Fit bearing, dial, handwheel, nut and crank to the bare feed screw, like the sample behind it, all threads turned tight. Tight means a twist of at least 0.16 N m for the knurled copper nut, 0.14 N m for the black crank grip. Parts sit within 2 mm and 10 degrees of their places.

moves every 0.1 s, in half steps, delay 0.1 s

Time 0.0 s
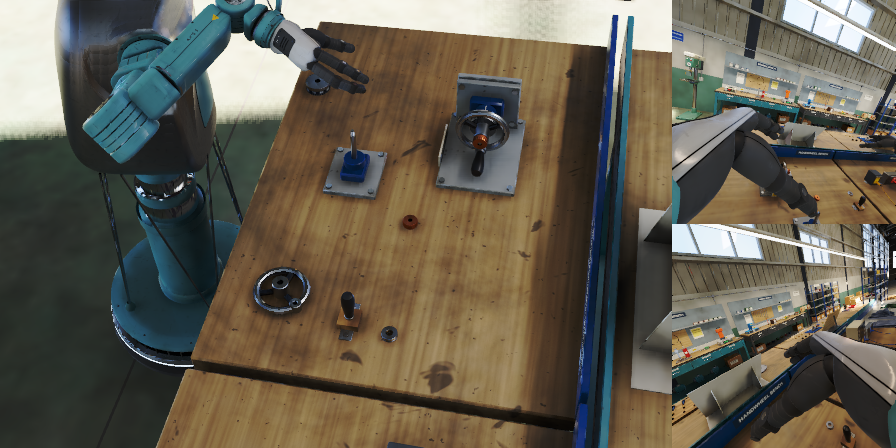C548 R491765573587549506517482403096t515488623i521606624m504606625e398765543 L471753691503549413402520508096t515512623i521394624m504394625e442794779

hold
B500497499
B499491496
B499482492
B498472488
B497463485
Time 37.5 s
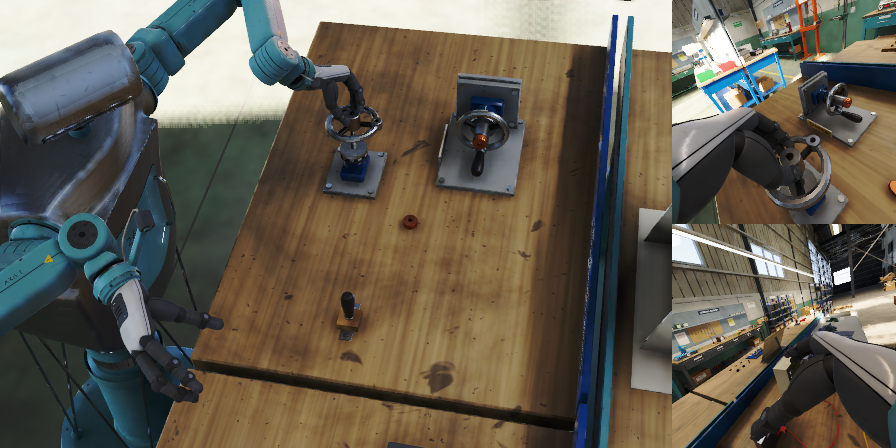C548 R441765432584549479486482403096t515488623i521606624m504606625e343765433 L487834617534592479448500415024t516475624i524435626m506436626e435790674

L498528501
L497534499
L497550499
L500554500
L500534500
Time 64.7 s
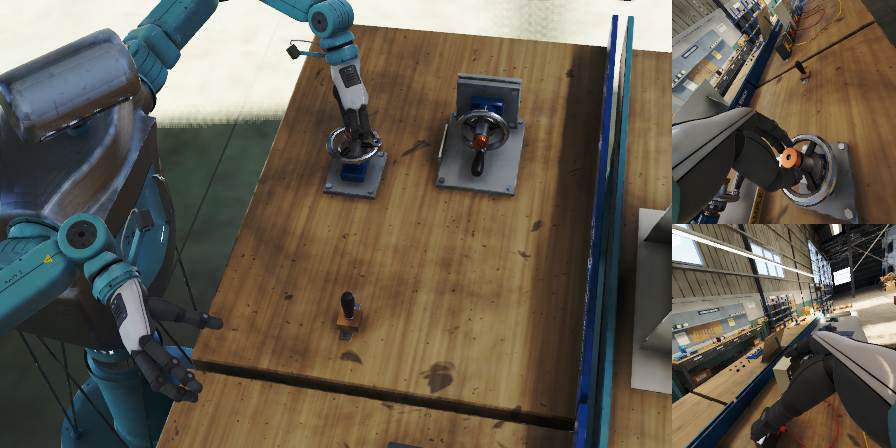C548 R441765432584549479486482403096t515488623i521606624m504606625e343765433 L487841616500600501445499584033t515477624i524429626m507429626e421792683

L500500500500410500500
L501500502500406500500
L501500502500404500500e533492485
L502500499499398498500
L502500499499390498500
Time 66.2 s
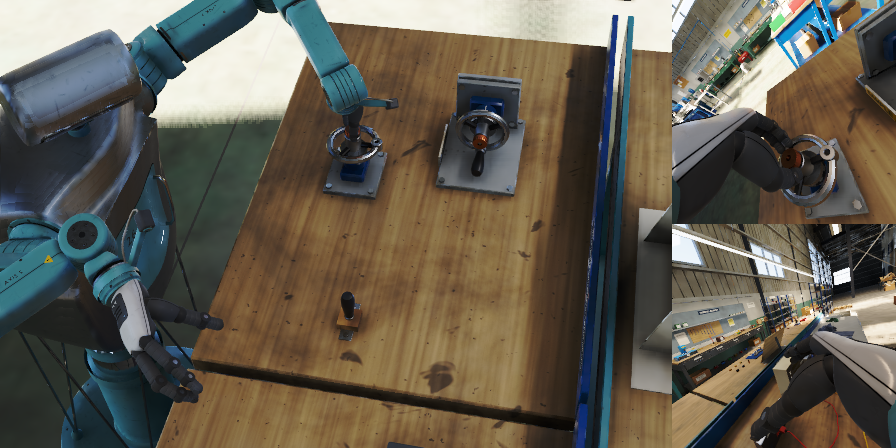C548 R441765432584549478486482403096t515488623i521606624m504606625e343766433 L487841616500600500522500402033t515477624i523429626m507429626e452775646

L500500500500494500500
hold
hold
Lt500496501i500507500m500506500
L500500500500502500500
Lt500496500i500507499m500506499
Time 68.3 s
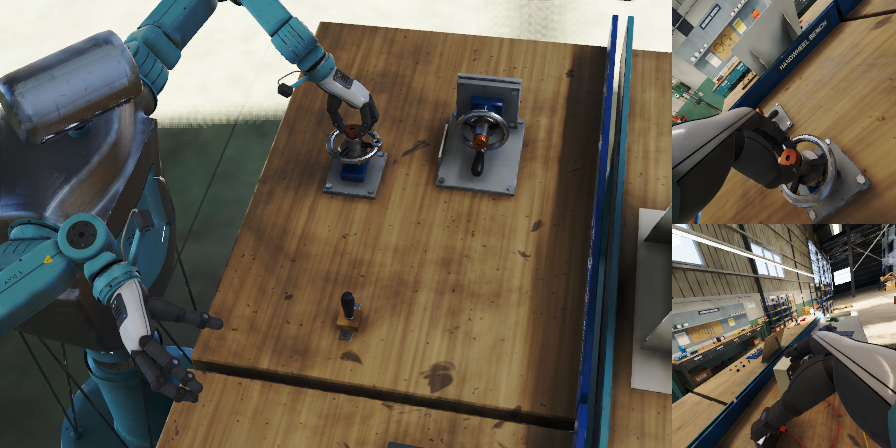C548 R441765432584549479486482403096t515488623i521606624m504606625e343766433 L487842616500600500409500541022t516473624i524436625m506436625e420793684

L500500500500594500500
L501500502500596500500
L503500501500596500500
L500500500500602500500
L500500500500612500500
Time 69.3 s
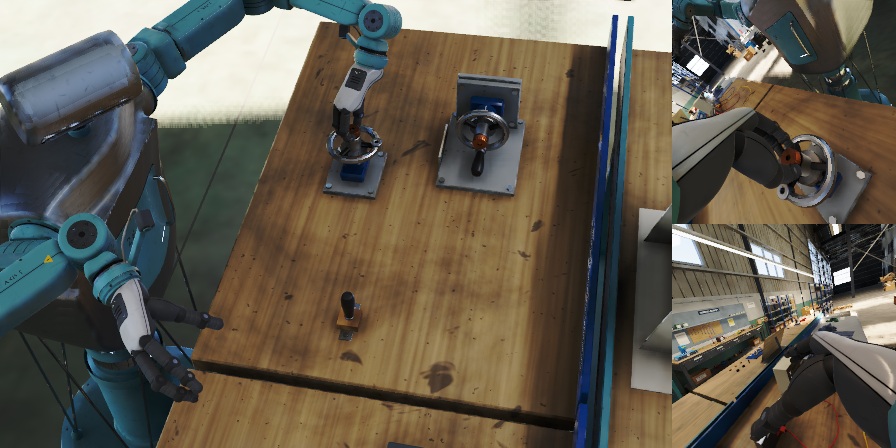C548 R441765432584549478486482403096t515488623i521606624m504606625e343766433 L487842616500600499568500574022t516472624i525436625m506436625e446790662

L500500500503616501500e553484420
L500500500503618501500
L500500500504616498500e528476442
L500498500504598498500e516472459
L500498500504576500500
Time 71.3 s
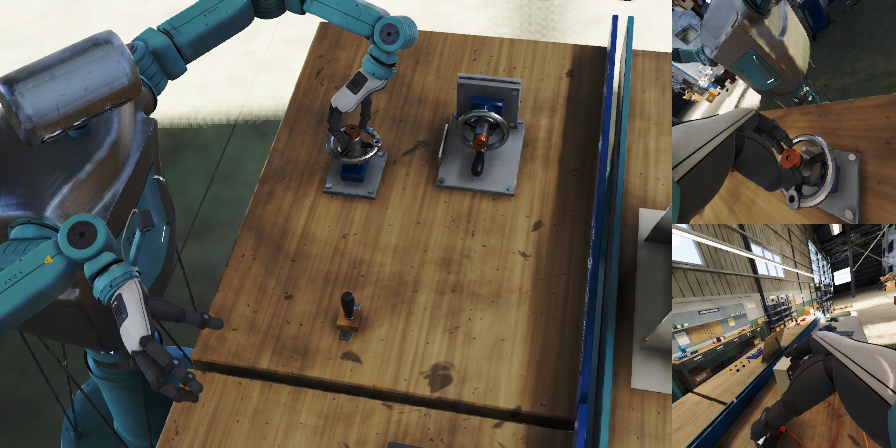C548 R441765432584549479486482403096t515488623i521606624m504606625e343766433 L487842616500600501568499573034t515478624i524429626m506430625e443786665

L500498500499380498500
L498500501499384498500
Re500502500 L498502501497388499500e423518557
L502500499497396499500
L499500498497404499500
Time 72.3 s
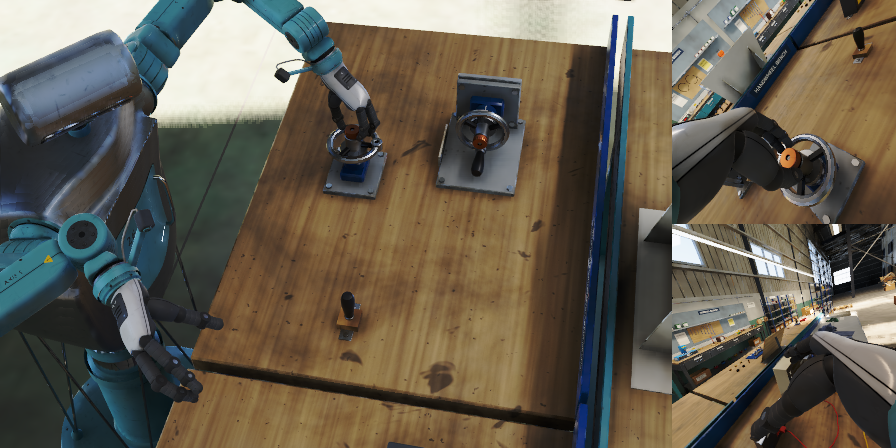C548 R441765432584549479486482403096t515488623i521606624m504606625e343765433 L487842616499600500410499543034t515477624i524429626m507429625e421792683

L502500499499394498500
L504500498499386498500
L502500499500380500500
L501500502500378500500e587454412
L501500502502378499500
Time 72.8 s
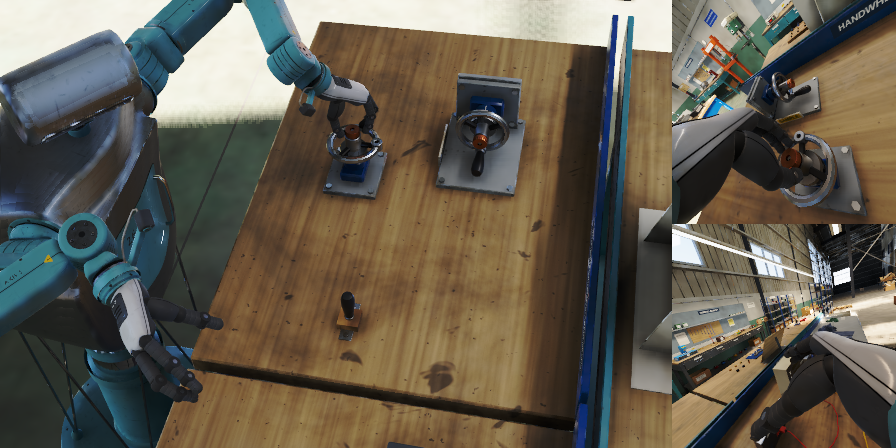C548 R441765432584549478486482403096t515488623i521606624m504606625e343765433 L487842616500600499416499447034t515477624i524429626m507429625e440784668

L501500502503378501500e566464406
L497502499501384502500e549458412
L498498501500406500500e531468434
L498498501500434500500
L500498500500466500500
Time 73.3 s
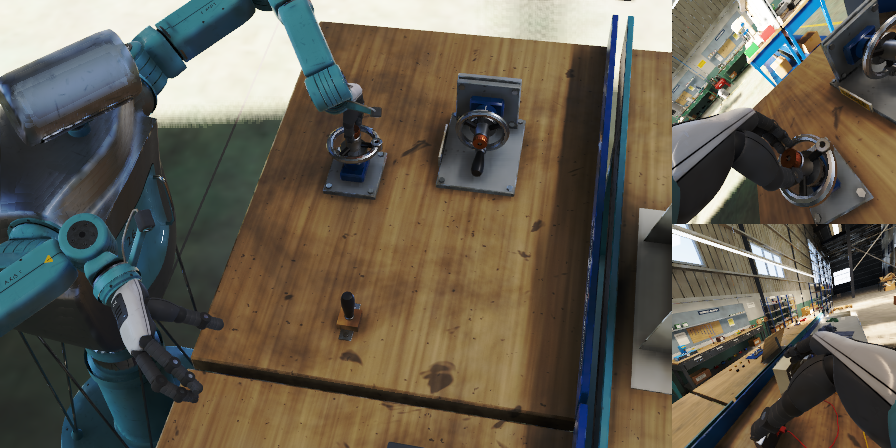C548 R441765432584549479486482403096t515488623i521606624m504606625e343766433 L487842616501600500496500400034t515477624i524429626m507429625e451777650

hold
L500500500500498500500
hold
Lt500496500i500505500m500503500
L500500500500502500500t500495500i500506500m500505500
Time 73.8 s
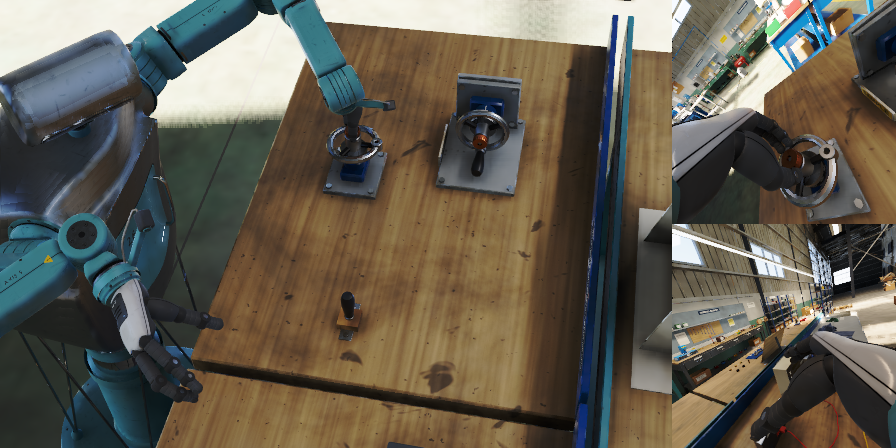C548 R441765432584549479486482403096t515488623i521606624m504606625e343766433 L487842616501600500506500400032t515477624i524430626m507429625e452777649

L500500500t500495500i500506500
L500500500500502500500t500501500i500506500m500505500
L500500500500508500500i500507499m500505500
L500500500500528500500i500501499m500505500
L502502499500552500500t501489498i499505499m500502499e484492523
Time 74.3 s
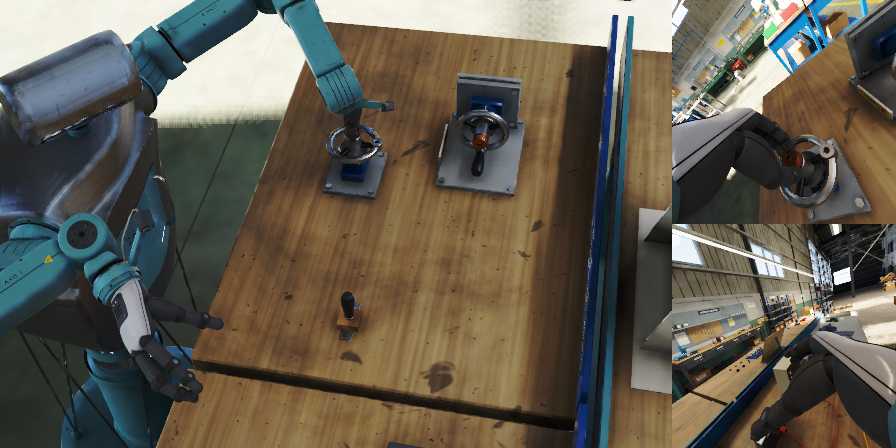C548 R441765432584549479486482403096t515488623i521606624m504606625e343766433 L487842616501600500497500400025t515477625i524436626m507436625e451777651

L502500499500582500500t502474492i498512496m499508496
L502500499500604500500t503464487i497518494m499513494
L500500500500612500500t503470489i497516494m499512494e444510578
L500500500500614500500t503468488i497517494m500513494
L500500500500614500500t504465485i497519493m500515493
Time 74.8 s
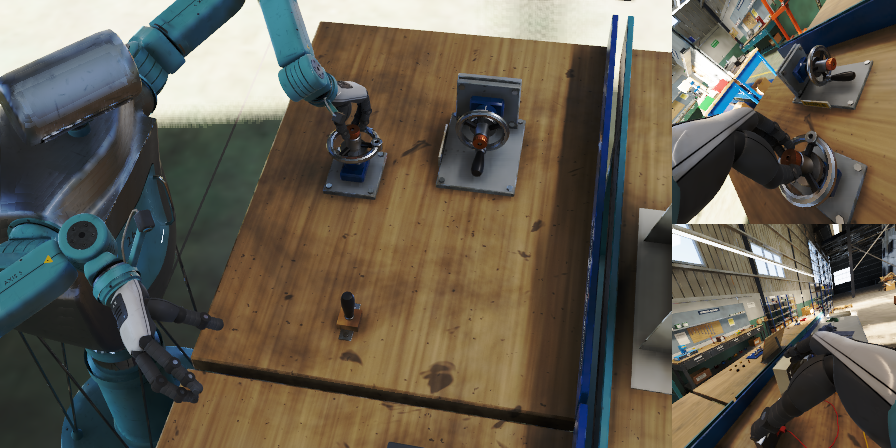C548 R441765432584549479486482403096t515488623i521606624m504606625e343766433 L487842616500600500420500440021t515473624i524437626m506436625e439778667

L500500500498614501500t504463484i497520492
L500500500500612500500m499516492
L500500500500608500500
L500500500500602500500
L500500500500596500500
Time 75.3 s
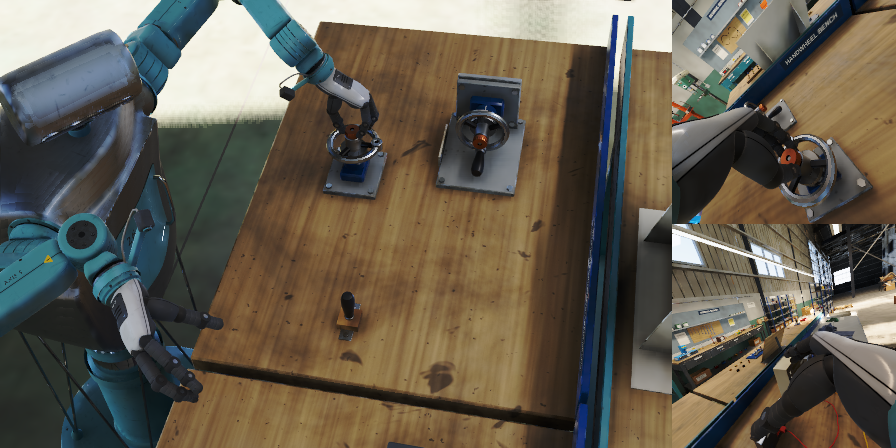C548 R441765432584549479486482403096t515488623i521606624m504606625e343766433 L487842616500600500406500534020t515472624i526437625m506436625e421792683

L500500500500592500500
L500500500500592500500
L500500500500594500500
L500500500500598500500
L500500500502602499500
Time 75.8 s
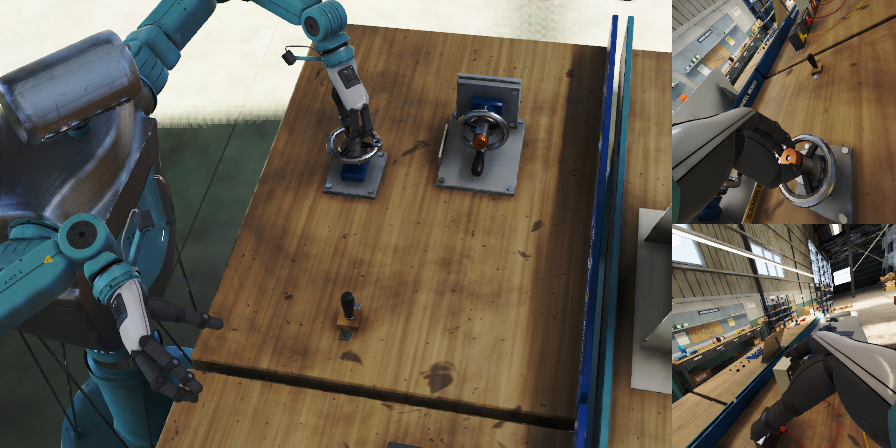C548 R441765432584549479486482403096t515488623i521606624m504606625e343766433 L487842616499600500463500593020t515472624i526437625m506436625e424792682

L500500500502608499500
L500500500500614500500e580480440
L500500500500616500500
L500500500502616499500
L500500500502616499500e575488416
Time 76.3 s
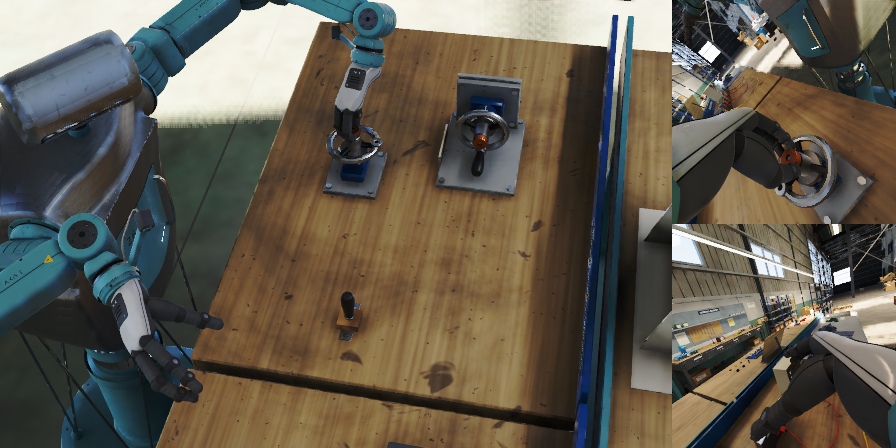C548 R441765432584549479486482403096t515488623i521606624m504606625e343765433 L487842616500600499558500582020t516472624i526437625m506436625e443789667

L500500500503616501500
L498500501503598501500
L498500501503576501500t499465484i495521491
L497498504502544499500
L497498504502518499500
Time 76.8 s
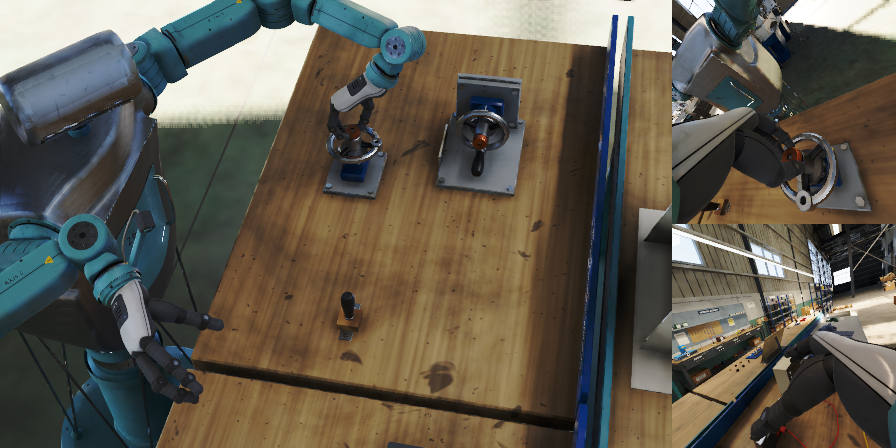C548 R441765432584549479486482403096t515488623i521606624m504606625e343765433 L487842615500600499598500520019t523471624i524435626m505438624e453788652

Lt494465484i496523491m501513493
hold
L498498505503504501500t492465484
L498498505503518501500e504490489
L498498505502536499500
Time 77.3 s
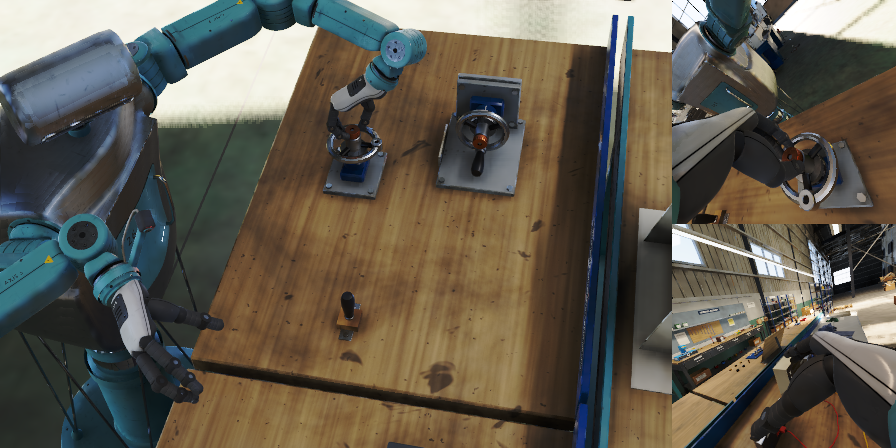C548 R441765432584549479486482403096t515488623i521606624m504606625e343765433 L487842615500600499599500514020t521471624i523435626m505438624e454787651

L498498505502556499500t492465484
L497498508502572499500e509490478
L498498510503566501500t490466484m501511494
L500498513504546498500e502486490
L505500515503524496500t513472487i498525491m500511495e498484496
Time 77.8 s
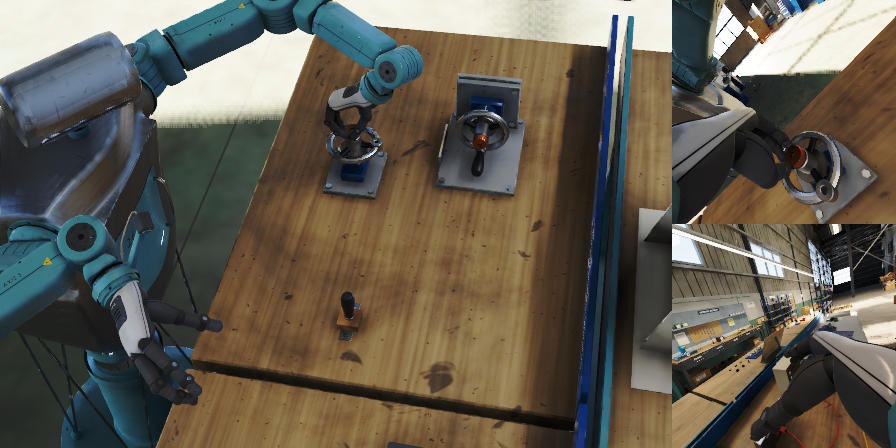C548 R440765431584549479486482403096t515488623i521606624m504606625e343766433 L485842614499600500594501465000t506450615i522438625m506445621e455785646

Lt512487495
hold
Lt511487495i496520493m498513495
Lt511487494i495521492m498514494
L514502507t510495499i497515495m499509496
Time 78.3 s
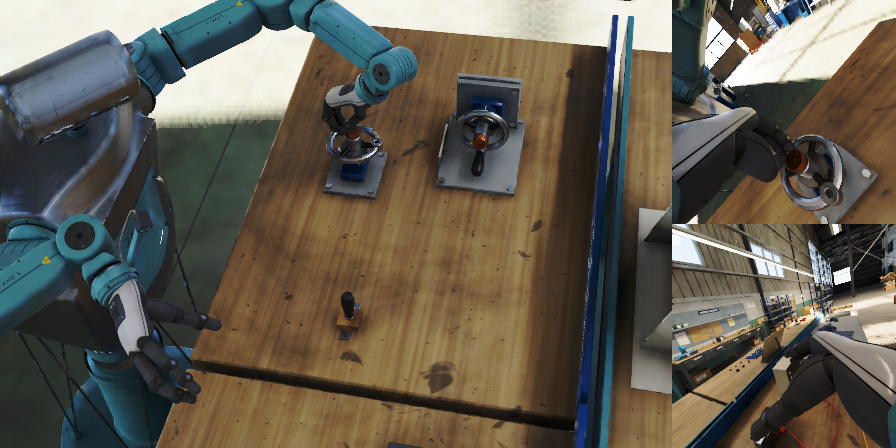C548 R440765432584549479486482403096t515488623i521606624m504606625e343766433 L485841615499600500592501461000t506447615i522441626m507442624e455784646

L513500505t507516506i501498498m500494499
L513484494501492497500t504534509i503484500m500482501e502486490
L513466481501482497500t503539509i502481500m500481501e502472481
L504472443502456499500t507535505i501482500m499486501e509478467
L496488407502430499500t505514501i501493500e511494464
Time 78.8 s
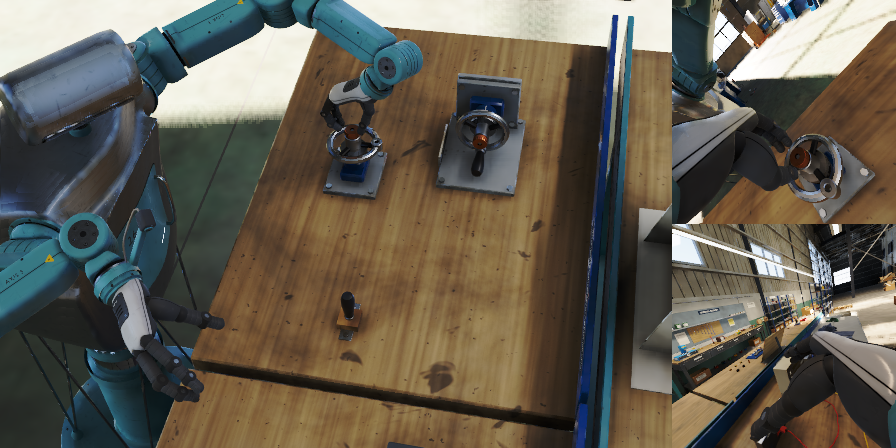C548 R441765432584549478486482403096t515488623i521606624m504606625e343765433 L487836610500600500597500476045t511483624i524422626m507423625e456780642

L493504388500416500500t504503500e515506466
L495512383498412501500i500502500e509508478
L495512383500410500500t500498500e505504487
L494512381500410500500e504516498
L494510381497410499500e503522507
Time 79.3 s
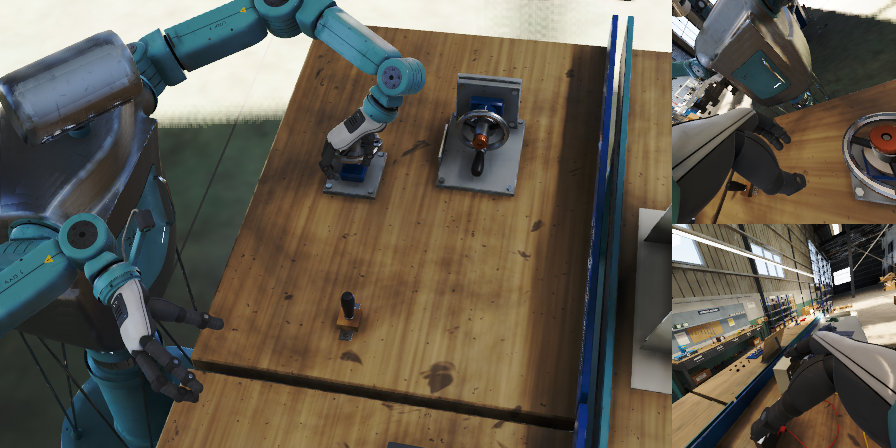C548 R441765432584549479486482403096t515488623i521606624m504606625e343766433 L485839580500600502586499551049t515485625i524421626m506421625e459782636

L495510383497410499500
L495510383497410499500
L496510380497410499500
Re500500500 L494510381497410499500e498456463
L494510381497410499500e493432435
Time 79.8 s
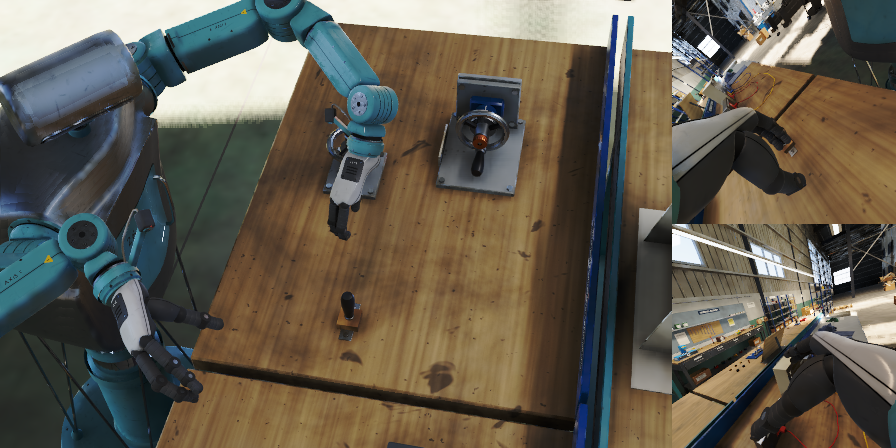C548 R441765432584549478486482403096t515488623i521606624m504606625e343766433 L484841549499600501523499597049t515485625i524421626m506421625e459779632

L493510384497412499500e479408406
L491510389497418499500e461396366
L495516410499432498500e451414359
L499524436499450498500e452446381
L499524465497472499500e471478425
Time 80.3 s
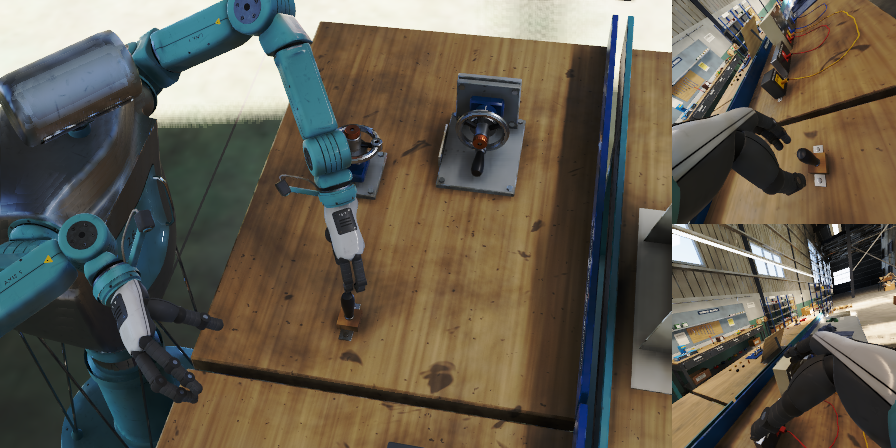C548 R441765432584549478486482403096t515488623i521606624m504606625e343765433 L483845524499600501459499591049t515485625i524421626m506421625e450758601

L499520489e489496468
L499512498499498498500e498502492
hold
hold
hold
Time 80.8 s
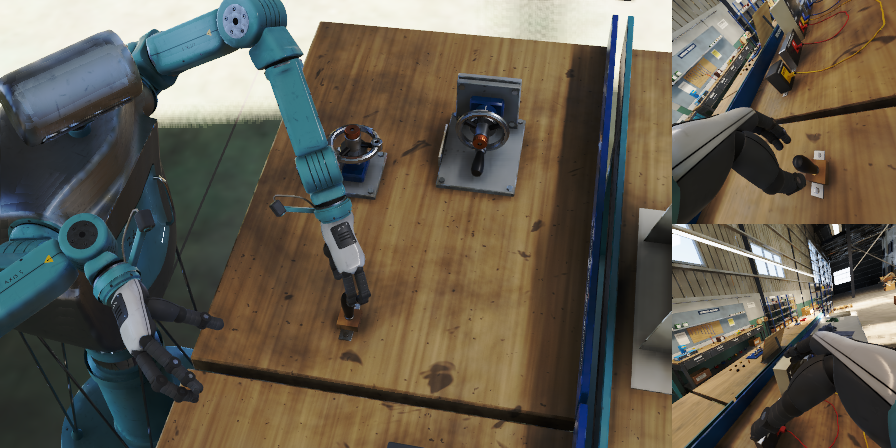C548 R441765432584549479486482403096t515488623i521606624m504606625e343766433 L483848522500600500454500589049t515485625i524421626m506421625e449758597

hold
L500506500t500496500i500505500m500504500
L499512498t500495500m500505500
L499522498i500505500e506512495
L502530499t500496500i500506500m500505500e509518491
L500532500t500496500i500506500m500505500e506516490
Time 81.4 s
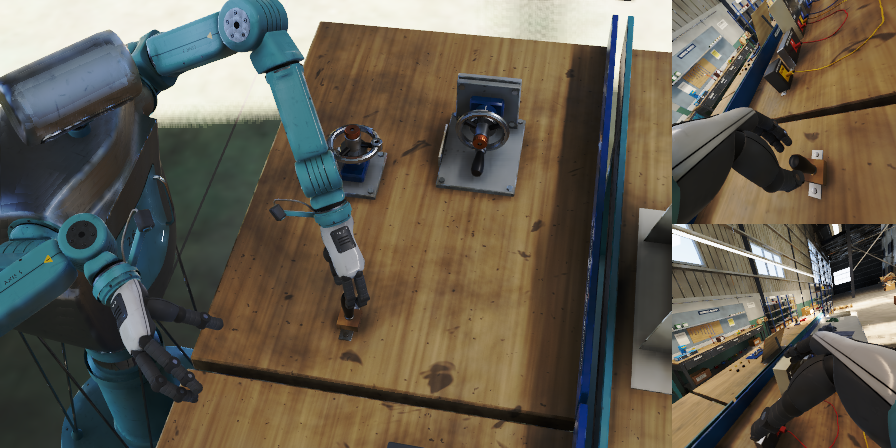C548 R441765432584549479486482403096t515488623i521606624m504606625e343765433 L483852522500600500454500589038t515480625i524428626m506427625e450760596

L500528500t500496500i500506500m500505500e504512489
L499518498t500495500i500506500m500505500e502508490
L500510500t500495500i500506500m500505500e503506496
Lt500495500i500506500m500505500
Lt500495500i500506500m500505500
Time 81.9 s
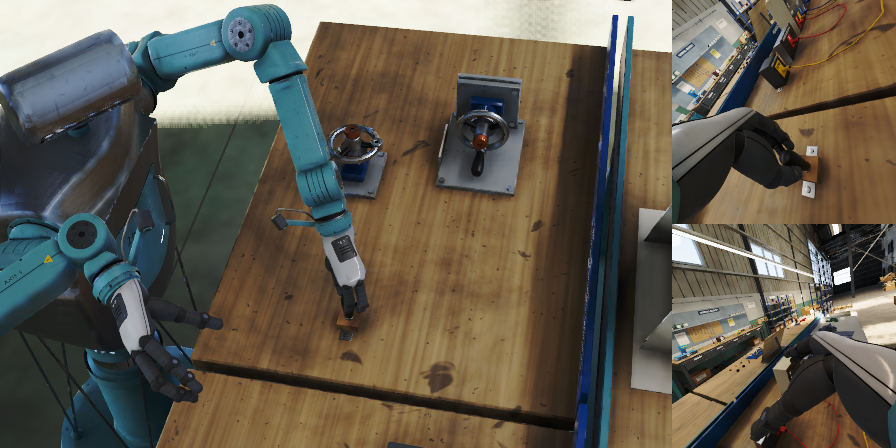C548 R441765432584549479486482403096t515488623i521606624m504606625e343765433 L483857522500600500454500589023t516474625i524437626m506435625e451763594

Lt500495500i500506500m501505500
Lt500500499i500501499m501505500
Lt500497499i499503499m500501500
Lt500490498i499505499m499502499
Lt501484496i499508498m499504498
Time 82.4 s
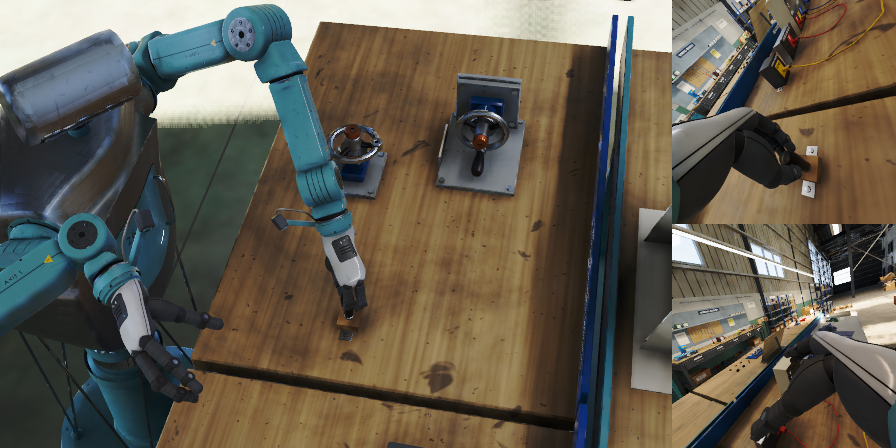C548 R441765432584549479486482403096t515488623i521606624m504606625e343765433 L483857522500600500454500589018t515472625i524440626m506438626e451763594

Lt501487497i499507498
L500496500t502487496i498508497m500506497
L501474502500498500500i498508497e501492521
L501450511500492500500t502486497e498480534
L506436537500472500500e475448532
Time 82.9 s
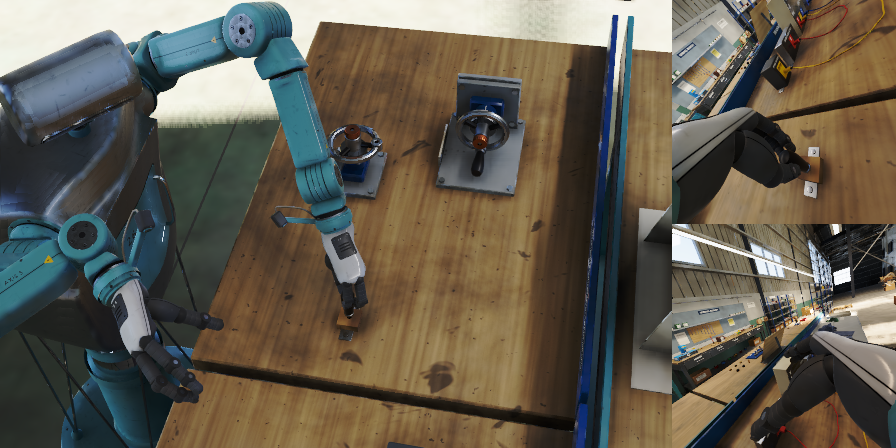C548 R441765432584549479486482403096t515488623i521606624m504606625e343766433 L483852523500600500452500588017t515471624i524440626m506439625e450761598

L511436566500452500500t502485496e450422520
L514452584500438500500t502484495i498509497e448428520
L514468591501432502500t503482495i498510497m500507497e470456545
L518476598498426501500e499486572
L518476602500422500500e513504587
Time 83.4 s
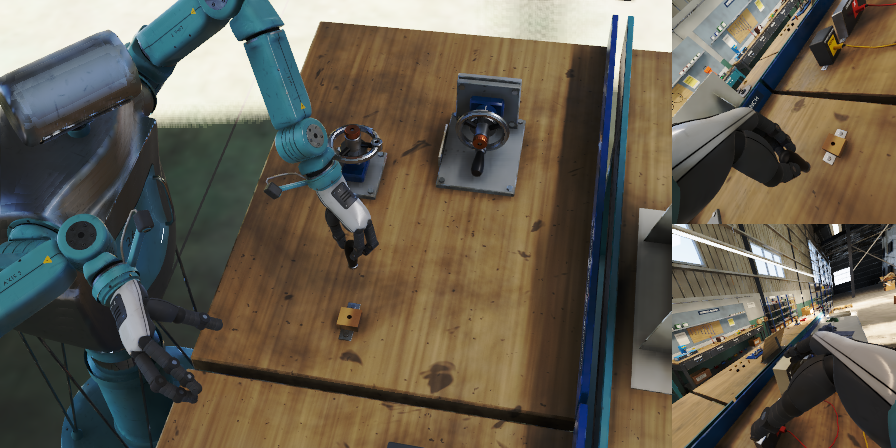C548 R441765432584549479486482403096t515488623i521606624m504606625e343766433 L487840544500600500414500551016t515471625i525440626m506438625e442747609

L518474602500422500500t502483495e517516587
L516476603501422502500e517526583
L519476604501422502500e519534577
L517476605501422502500e519542573
L518476607501420502500e518548567
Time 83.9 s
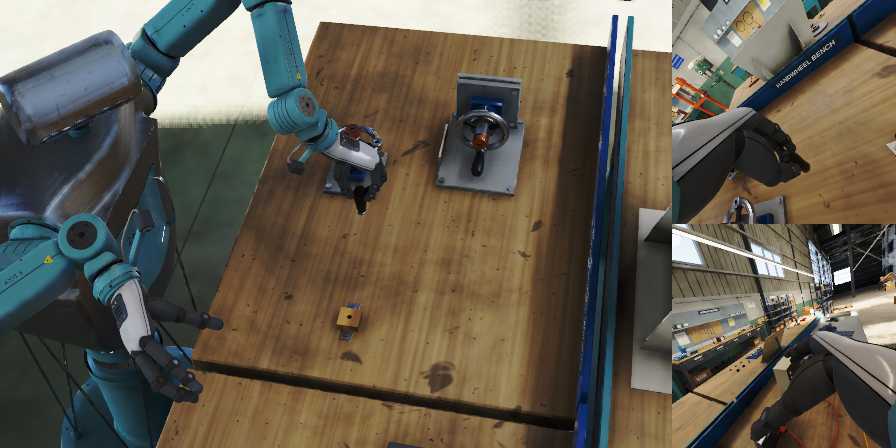C548 R441765432584549479486482403096t515488623i521606624m504606625e343765433 L491833571500600499402500483016t515471625i525440626m506438625e446754631

L518478607501420502500e512542554
L519476604501422502500e507534543
L516476603503422501500e501522535
L516478603501424502500e496510524
L516478599501426502500
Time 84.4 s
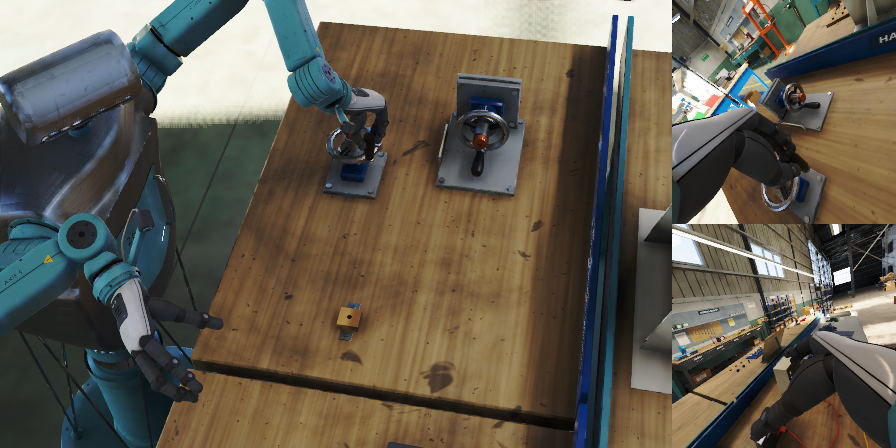C548 R441765432584549479486482403096t515488623i521606624m504606625e343766433 L496827599501600499437500423016t515471625i525440626m506438625e447761643

L513482583501436502500
L510490564501450502500
L507500539501470502500
L504508518
L500508504
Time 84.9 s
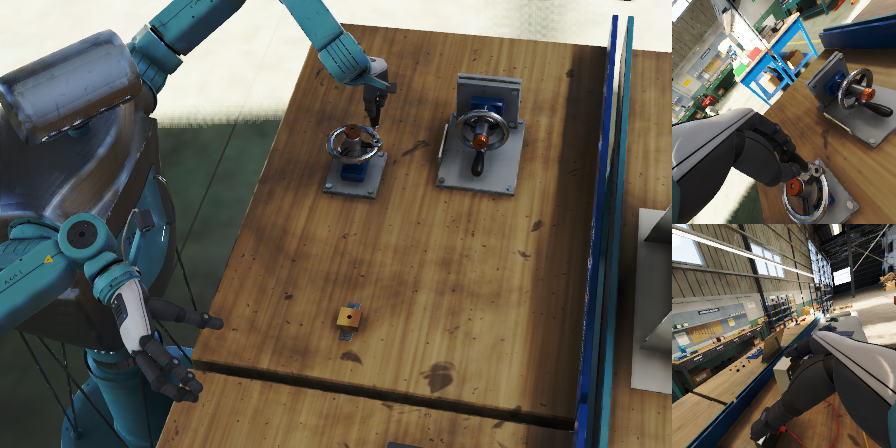C548 R441765432584549479486482403096t515488623i521606624m504606625e343765433 L499825613500600499470500405016t515471625i525440626m506438625e447763645

L500504500502498499500
hold
L500500500500500500500t503483495
hold
hold
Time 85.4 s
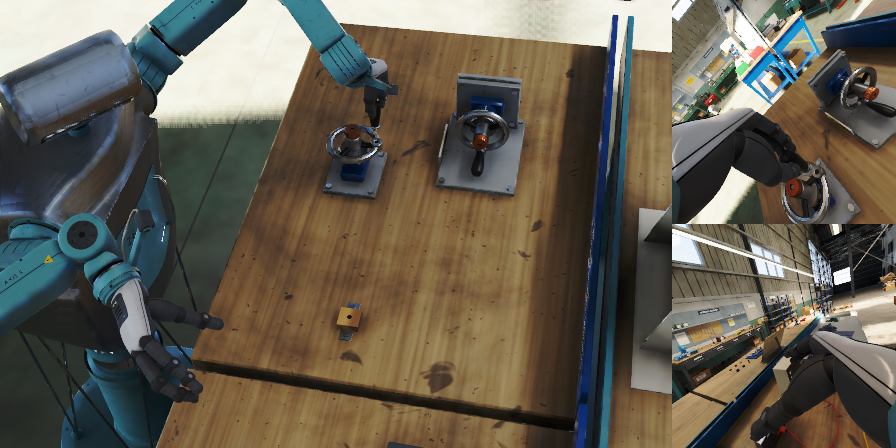C548 R441765432584549479486482403096t515488623i521606624m504606625e343765433 L499825614500600500470500405016t515471625i525440626m506438625e447763645

L502518499
L503536501t503480494i497512496m499509497
L503538501t504479493
L500528500
L500520500t503479493i498513495e503502496
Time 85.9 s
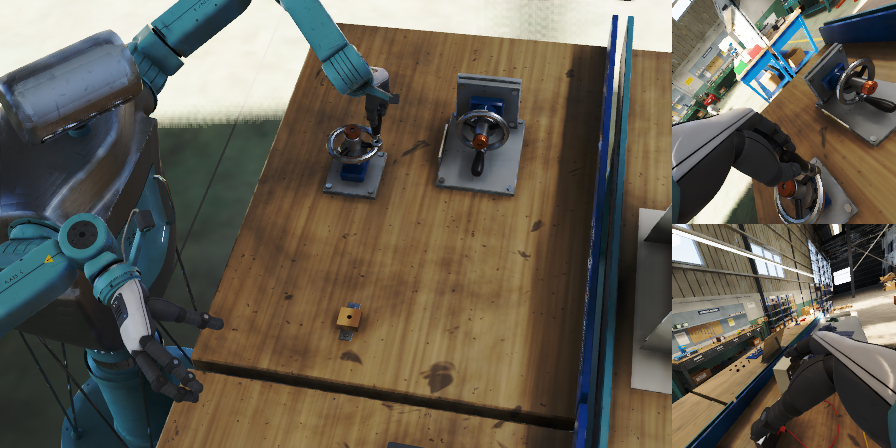C548 R441765432584549479486482403096t515488623i521606624m504606625e343765433 L499832614500600500470500405016t516471625i524440626m506439625e449766645

L500518500500502500500m500508496
L500510500500516500500
L502504499500536500500
L502502499498570501500e476524562
L502502499498600501500e463550595
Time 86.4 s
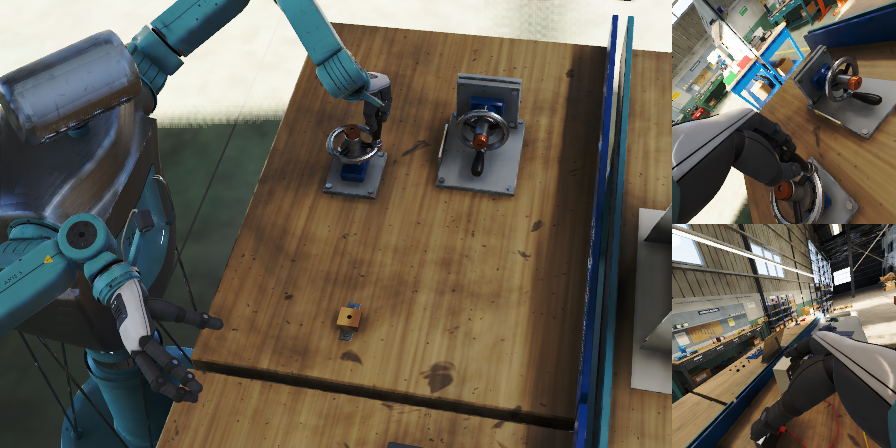C548 R441765432584549479486482403096t515488623i521606624m504606625e343766433 L499834613500600500446500416016t516471625i525441626m506439625e447768651

L500502500500614500500
L499502498499618498500
L499502498500616500500
L498502501500614500500
L498502501500608500500
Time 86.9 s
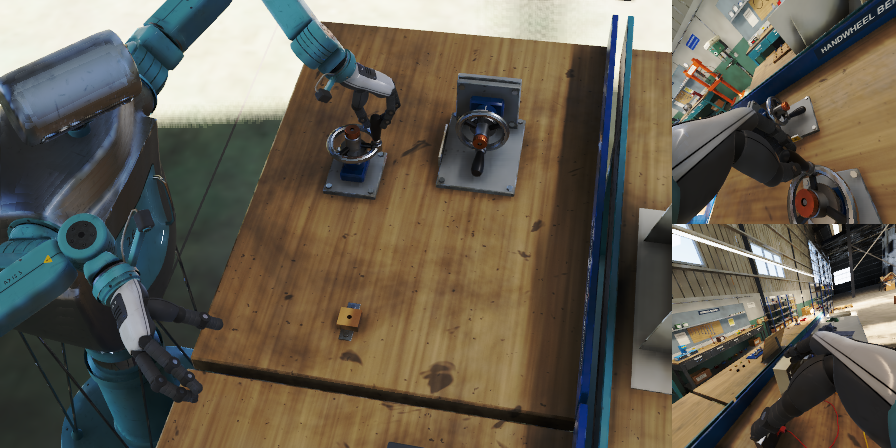C548 R441765432584549479486482403096t515488623i521606624m504606625e343766433 L499834613499600500400499504016t516471625i525441626m506439625e432781674

L500502500498600501500
L500502500498594501500
L500502500498592501500
L499502498500592500500
Re500500500 L499502498500598500500e534520479
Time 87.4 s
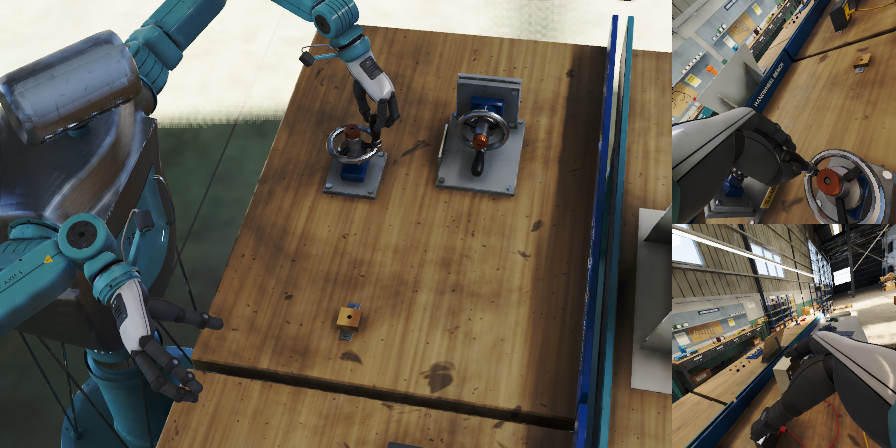C548 R441765432584549479486482403096t515488623i521606624m504606625e343766433 L499834613499600500438499579016t516470624i525440626m506439625e430787677

L498502496500604500500
L498502496500612500500
L497502495500616500500
L497502495500620500500
L499500494500620500500e574494400
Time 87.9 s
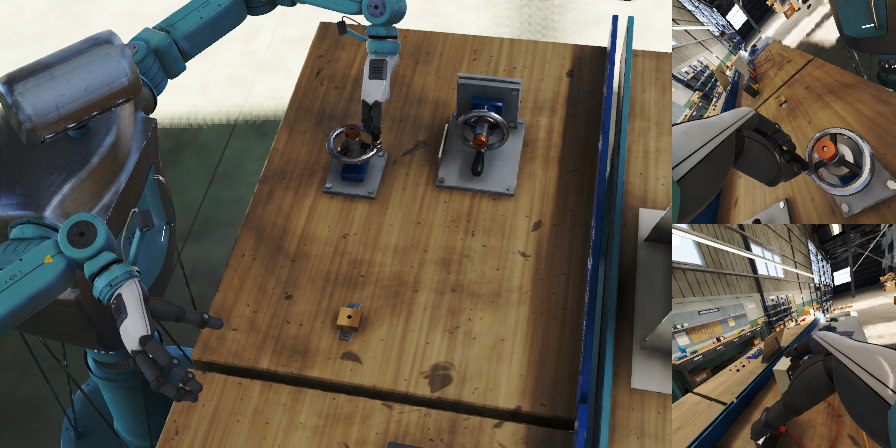C548 R441765432584549479486482403096t515488623i521606624m504606625e343765433 L498834612500600500533500594016t517471624i525440626m506439625e446790663

L499500494502620499500e565486394
L497498495502620499500t501479494
L497496495502608499500e541476405
L499496494503592501500e521450415
L501494497504580498500e509438427
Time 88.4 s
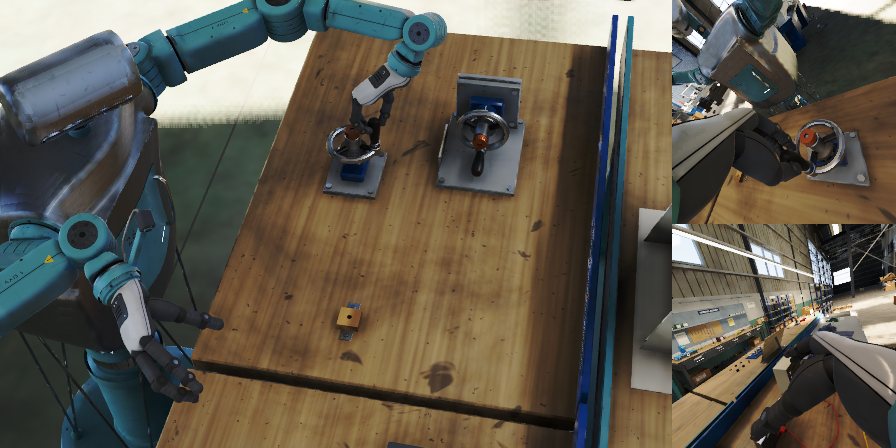C548 R441765432584549478486482403096t515488623i521606624m504606625e343765433 L498834611499600499597501524016t517470625i525440626m506439625e458785638

L502494499504572498500e503446441
L502494499502564499500e498462454
L500494500502550499500
L500494500504528498500
Lt500480493i496514495
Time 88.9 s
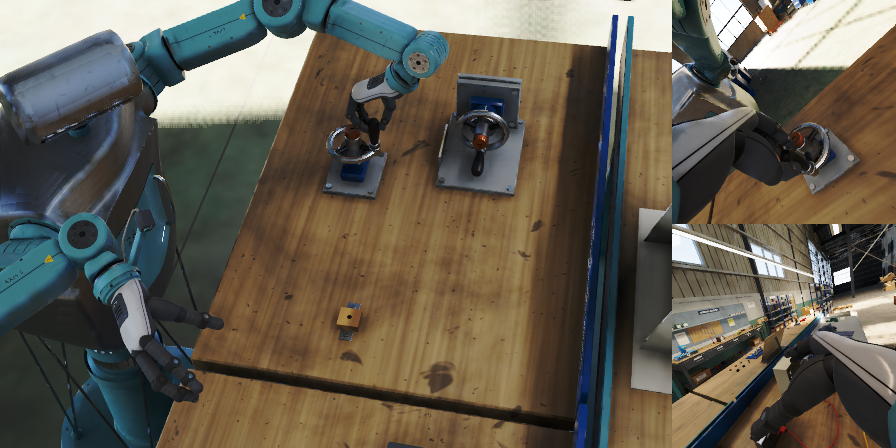C548 R441765432584549479486482403096t515488623i521606624m504606625e343765433 L498834610499600500597501476016t517470625i525440626m506439625e459777629

hold
hold
L502496499501498497500t500489497i498508498m500505499
L502500499501494497500t500499500i500501500m500501500
L500500500502478499500t500501500i501500500m500499500
Re500500500 L500500500502458499500t500502500i500499499m500499499e502516519
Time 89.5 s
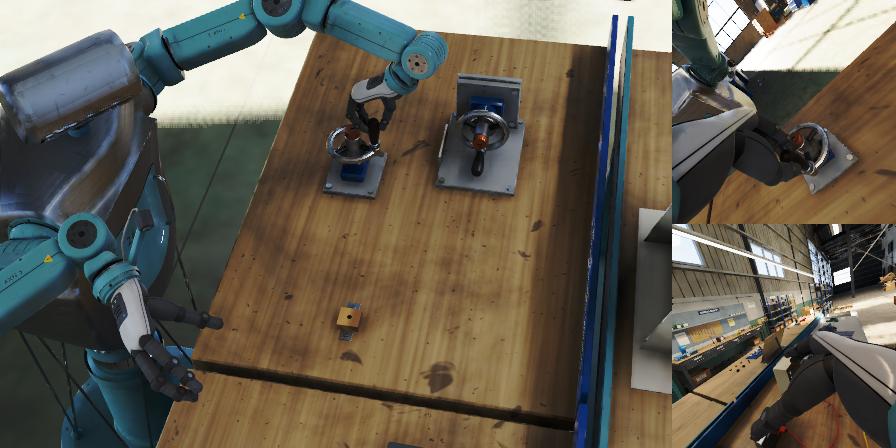C548 R441765432584549479486482403096t515488623i521606624m504606625e343765433 L497834610500600500598500482019t516472625i525438627m506438626e459777629

L503500501502424499500i500498499m500498499e499528540
L501500502502394499500t500502500i500498500m500497500
L499500503500380500500t500505499i499492499m500493500
L501498502500378500500t499503499m500495500e456512607
L501498502500378500500i499496499
